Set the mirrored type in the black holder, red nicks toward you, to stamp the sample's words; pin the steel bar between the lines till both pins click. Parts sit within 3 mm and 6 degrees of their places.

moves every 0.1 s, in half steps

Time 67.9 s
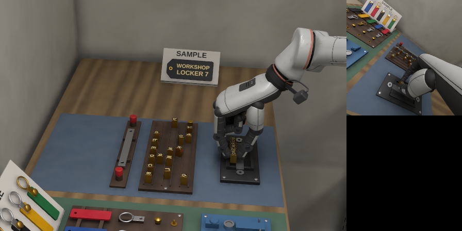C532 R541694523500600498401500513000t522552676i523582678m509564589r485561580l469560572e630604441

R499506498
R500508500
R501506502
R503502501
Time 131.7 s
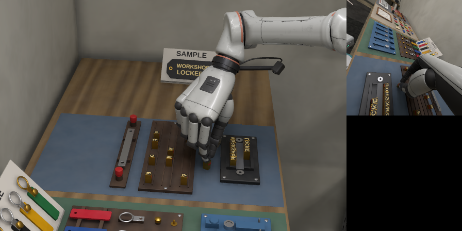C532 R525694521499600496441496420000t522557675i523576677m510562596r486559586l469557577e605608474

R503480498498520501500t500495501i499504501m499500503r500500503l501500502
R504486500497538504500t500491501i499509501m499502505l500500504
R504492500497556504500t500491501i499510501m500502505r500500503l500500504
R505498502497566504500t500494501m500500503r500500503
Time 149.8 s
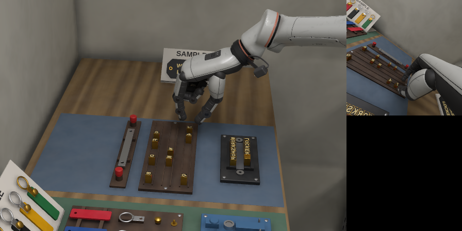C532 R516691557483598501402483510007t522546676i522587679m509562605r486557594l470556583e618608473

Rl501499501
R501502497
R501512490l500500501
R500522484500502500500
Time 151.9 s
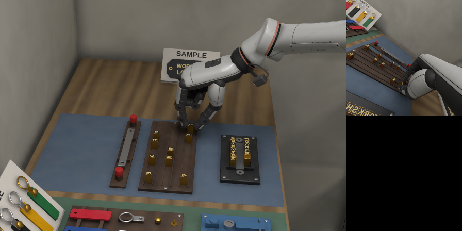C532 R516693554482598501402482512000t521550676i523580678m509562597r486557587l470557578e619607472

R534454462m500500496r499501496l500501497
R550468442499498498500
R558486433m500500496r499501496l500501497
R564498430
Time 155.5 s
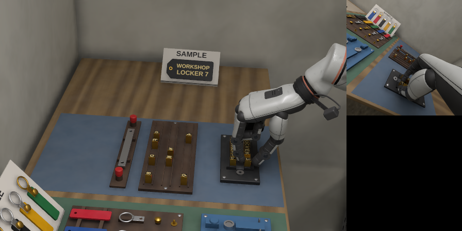C532 R549696520485599500402485512005t521547676i523583678m509564589r486560580l469559573e642605436

R501484497
R499470498500504500500
R488460500500516500500i500501500m500499502r500499501l500499501
R478456501502530499500i500502500m500497505r500499502l501497504
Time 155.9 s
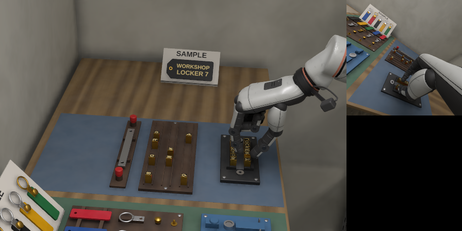C532 R547689521485599501403485520005t522548676i522584678m509564591r486560581l469558573e644605433

R470464501502536499500t500499500m500496508r500498509l501497508
R467474503501536502500m500499509r500498507l500500506
R476488502501524502500m500500506r500499504l501500504
R492494498m500500504r500500503l501500502
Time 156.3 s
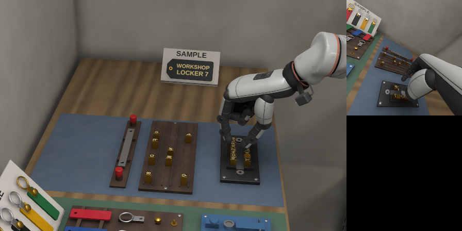C532 R541685522486599504410486540005t521547676i522586678m509561600r486557588l469557580e649606432

R500498496503502501500m500500503r500501504l500500502
Rm500500503r500500503l500500502
Rm499500503r500500503l500500502
Rm499501503
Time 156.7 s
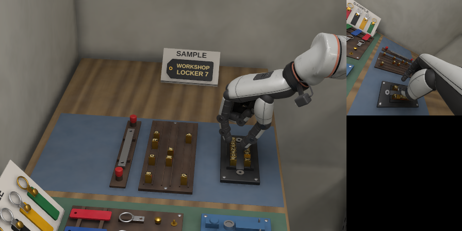C532 R541685522486599505410485541005t521547676i522586678m509561604r486558592l469556583e650607432

Rr500499502l501499501
Rt500498501i499503501l501499501
Rt499480504i498525501m500503510r499500504l501499501
Rt499448501i500561493m498528540r498510532l501498515
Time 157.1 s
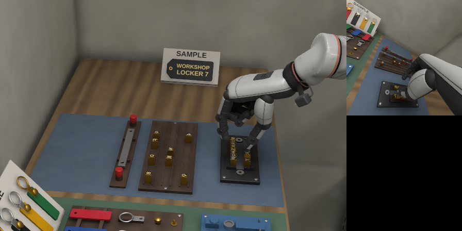C532 R541685522486599505410485541026t521535679i521602679m509564613r486557597l470555585e650607432

Rt499423486i501583476m496580552r493552561l496521552
Rt499425472i504565473m496603533r492605551l489578559
Rt500453473i505532481m500590501r494612515l485618518
Rt501479484i507515488r502574487l489595481
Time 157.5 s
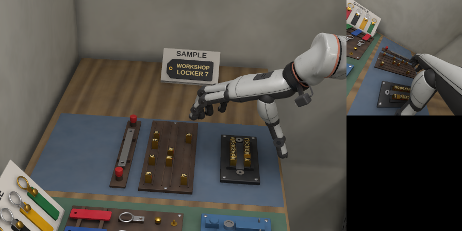C532 R541685522486599505410485541136t520454657i526678653m505675654r478669653l457654640e649607432

Rm501519492r505528487l497546469
Rt501497496m500506497r504509494l500515483
Rt500499498
R493500499500504500500t500504501i500495505m500495505r500497504l502497504
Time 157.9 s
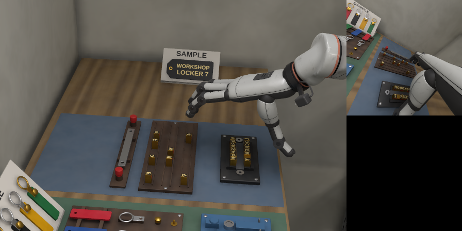C532 R541685522486599505410485541136t521447649i530685647m506685649r482685643l456680615e650607432

R472502504500514496500t500510507i500489511m500489511r500490511l503490512
R455504505501522493500t500512511i500488512m500488512r500489512l503489513
R446502505502524495500t500512511i500488511m500488511r500488511l503490510
R444500506502526495500t500510507i500488510m500488510r500488510l502491509
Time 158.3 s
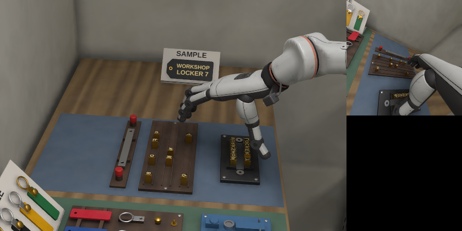C532 R532686524492600506418490556136t521462661i530670662m506670664r482671658l460666631e647605439

R441500506502526495500t500510506i500488510m500488510r500488510l501490509
R437502506502528492500i500492506m500495504r500494505l500491507
R433504508502530492500t500504503i500494504m500495504r500495504l500495504
R428504511502532492500t500502502m500497502r500497502
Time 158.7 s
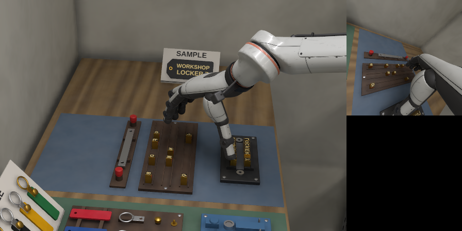C532 R518686527500600507432495573136t521471667i530659670m506661672r482661666l460657639e635603449

R431504512502532492500t500502501l500500501
R431504512502532492500t500504502m500499500
R428504511502532492500t500499499i500498501m500499500
R428506511502532492500t500501499i500496501m500498500
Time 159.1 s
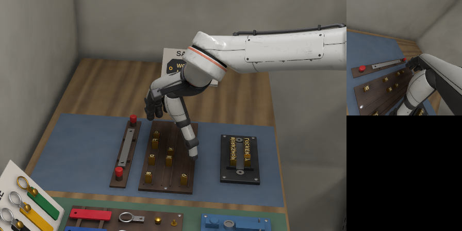C532 R503687530509599506453499588136t521473668i530657672m506658672r482660667l460655641e615605458

R429506513502532492500t500500501i500501500m500501500
R429504513501532490500t500503502i500501500m500499500
R431504512501532490500t500507503i500498501
R437506510502528492500t500501501i500500499m500501500
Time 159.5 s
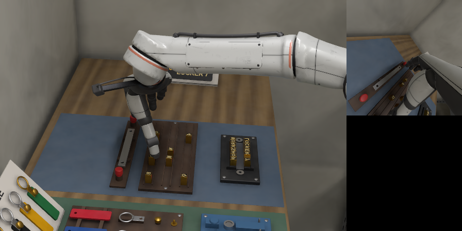C532 R487688533518598504477501597136t521478670i530656672m506657672r482660667l460655641e591616465

R444506511501524493500i500501499m500501500
R452504509501520493500t500497499
R457504508500516496500i500501500
R468504504501508497500
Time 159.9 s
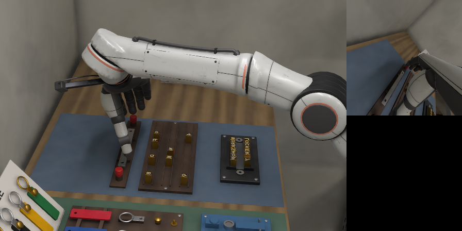C532 R477689536522598501492501600136t521475670i530658671m506658672r482660667l460655641e571632470

hold
R501498497500500500500
hold
hold
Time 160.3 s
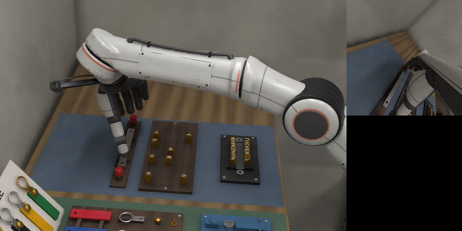C532 R476689536523597500493501600136t521475670i530658671m506658672r482660667l460655641e568635471

R497516499
R496532500502500499500
R496538500
R497532499
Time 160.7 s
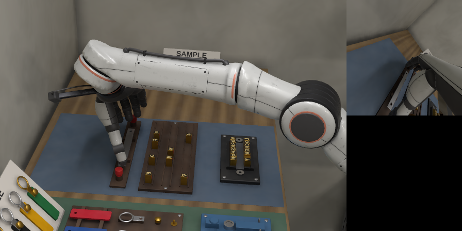C532 R475696536523597501493501600136t521475670i530658671m506658672r482660667l460655641e567637471

R502526499
R503522498
R503516496
R501510497
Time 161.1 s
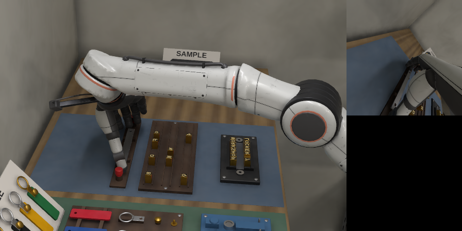C532 R475700536523597501493501600136t521475670i530658671m506658672r482660667l460655641e567636471

R501504497
R501502497
Rt500503502i500498502m500497502r500496502l500493505
Rt500505503i500496503m500495503r500494503
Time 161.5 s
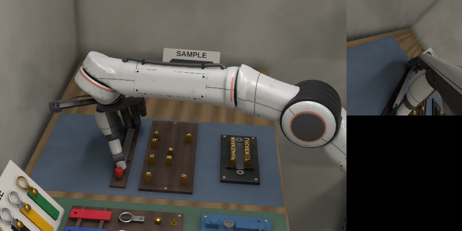C532 R475701536523597501493501600136t521476671i530657672m506658673r482657668l461650644e567637471

Rt500505503i500494503m500495503r500495503
Rt500499499i500493504m500494503r500496503
Rt500502500i500498501m500498500r500495503l499500500
Rt500506501i500498500
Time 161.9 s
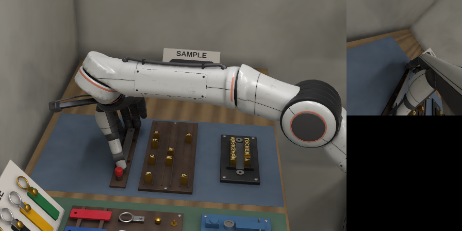C532 R475700536523597502492500600136t521477671i530651676m506656675r482652672l461646646e567637471

Rt500508503i500498500m500498500
Rt500507502i500500499m500495501
Rt500506502m500492502r500498500l500501500
Rt500506502m500491502
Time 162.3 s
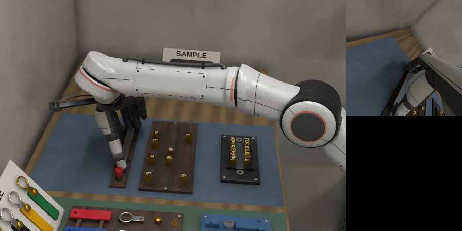C532 R475701536523597501493501600136t521481673i529643679m505658674r482648673l460645647e567637471

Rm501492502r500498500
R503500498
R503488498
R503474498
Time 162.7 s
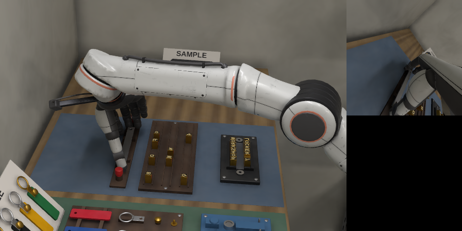C532 R475700536523597501493501600136t522482673i529642679m506658674r482647673l460645647e567637471

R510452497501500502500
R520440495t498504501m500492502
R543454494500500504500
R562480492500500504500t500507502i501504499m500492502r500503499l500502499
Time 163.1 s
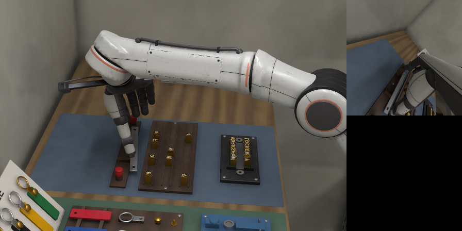C532 R481689536521598501492500600136t521485674i529642679m506651676r483647673l460645647e573630470

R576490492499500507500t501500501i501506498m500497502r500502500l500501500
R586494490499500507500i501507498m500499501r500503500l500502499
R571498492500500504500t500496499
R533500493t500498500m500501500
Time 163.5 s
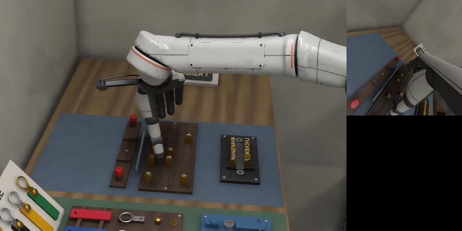C532 R496688534516599501492500600136t522485675i530647677m506649678r482651673l460647646e591615465

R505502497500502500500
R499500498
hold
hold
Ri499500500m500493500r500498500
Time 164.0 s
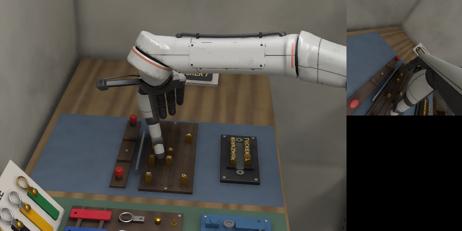C532 R496688534516599501493500600136t521484675i530649677m506650678r482651673l460648645e592615465

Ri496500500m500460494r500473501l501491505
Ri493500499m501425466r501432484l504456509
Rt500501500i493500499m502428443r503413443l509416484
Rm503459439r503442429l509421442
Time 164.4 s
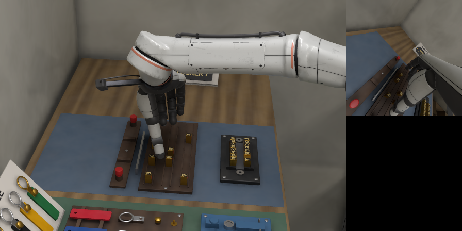C532 R496688534516599501493500600112t521484675i525648676m506586656r483596665l463616655e592615465

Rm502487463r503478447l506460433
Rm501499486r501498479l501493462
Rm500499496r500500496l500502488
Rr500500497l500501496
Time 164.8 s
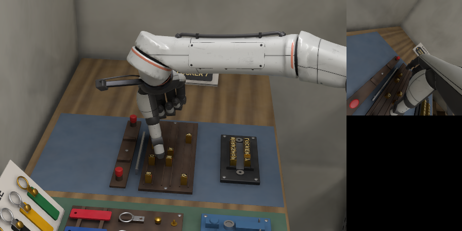C532 R496688534516599501493500600099t521485675i522648676m509563607r486556599l470554589e592615465

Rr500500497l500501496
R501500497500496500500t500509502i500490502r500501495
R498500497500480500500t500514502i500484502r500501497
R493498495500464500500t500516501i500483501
